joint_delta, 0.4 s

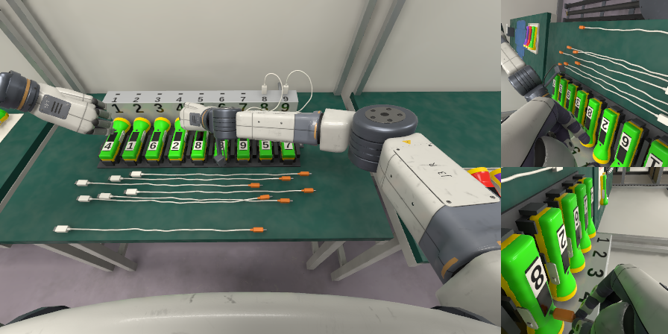R joints 73 4 -98 71 21 -27 3, 661 167 95, 78 4 -62, 0 100 6, 0, tips 16 40 123, 17 51 124, 7 44 64, -9 41 57, -21 40 52. L joints 101 82 -102 106 118 -58 -106, 512 357 217, 60 1 -80, 29 93 22, 14, tips 15 -27 124, 16 -67 126, 6 -44 74, -10 -40 66, -21 -39 59. Torso joints 705. Base. Head 0 55. Camera 122 0 606, 57 0 -82, 0 -100 0

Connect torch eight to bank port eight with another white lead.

R486500497483491515497500t501511496i502487495m500501499r499501499l500501499 L499497499496501500498501t500500500i500500500m500500500r500500500l500500500 B500500500
